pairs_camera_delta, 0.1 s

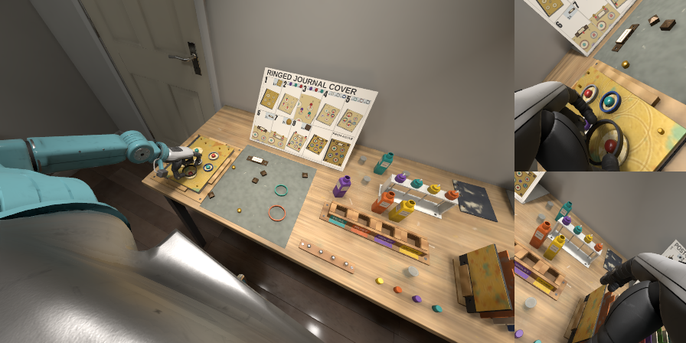R 446 201 312, 0 63 78, 56 -64 52, 96, tips 15 -12 123, 21 106 124, 4 106 125. L -250 -1 717, 0 63 78, -60 62 -50, 29, tips 17 -18 107, 16 -79 108, 6 -45 63. Base. Head 34 51. Camera 598, 0 -63 -78

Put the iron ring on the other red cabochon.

R: position x=+0 y=+0 z=+0 rotation rx=+0.1 ry=+0.0 rz=+0.0 | L: position x=+0 y=+8 z=+8 rotation rx=+0.0 ry=+0.0 rz=+0.0 grip=-15 thumb thumb_x=+0 thumb_y=-12 thumb_z=-4 index index_x=+2 index_y=+14 index_z=-5 middle middle_x=+0 middle_y=+0 middle_z=+0
